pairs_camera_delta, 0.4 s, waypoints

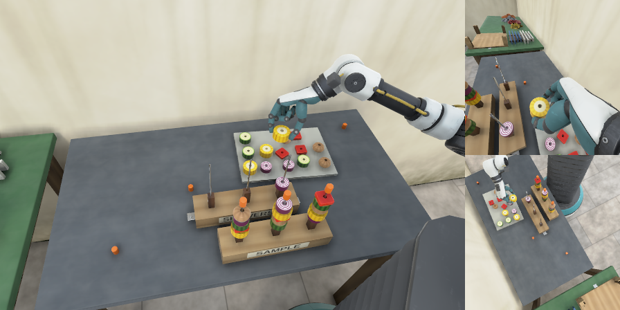R 134 -64 817, -26 90 35, -89 -36 27, 26, tips 16 18 124, 15 73 126, 6 45 65, -10 41 58, -22 41 53. Base. Camera 791, 4 -65 -76

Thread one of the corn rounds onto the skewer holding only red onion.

position x=+10 y=+22 z=-89 rotation rx=+0.2 ry=-11.3 rz=-13.7 grip=-16 thumb thumb_x=+1 thumb_y=+7 thumb_z=-1 index index_x=+1 index_y=-8 index_z=-1 middle middle_x=+0 middle_y=+0 middle_z=+0 ring ring_x=+0 ring_y=+0 ring_z=+0 little little_x=+0 little_y=+0 little_z=+0
